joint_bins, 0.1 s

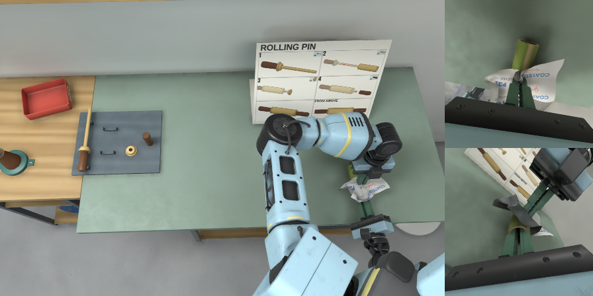R joints 60 7 -105 91 -45 -53 -132, 400 166 41, 73 67 -17, 51 -36 78, 7. L joints 85 44 -89 95 92 -78 -90, 439 202 65, -20 -20 -96, 67 -74 1, 4. Torso joints 490. Base. Camera -76 362 1097, 29 23 -93, 63 -78 0

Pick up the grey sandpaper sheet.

128 128 128 128 128 128 128 51 128 128 128 128 128 128 128 15 128 128 128 128
